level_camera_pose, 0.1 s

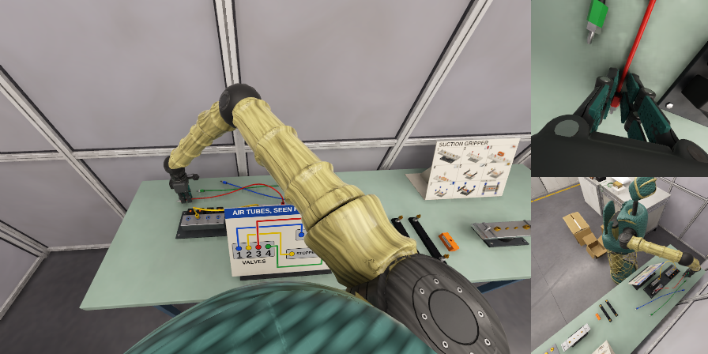R -405 813 633, -6 100 -1, 20 0 -98, 15. Base. Head -30 46. Camera 834, 0 72 69, 100 0 0
R399703408494600499520500402015 B500500500 E500500

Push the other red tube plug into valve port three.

R399700408497600500514501401000
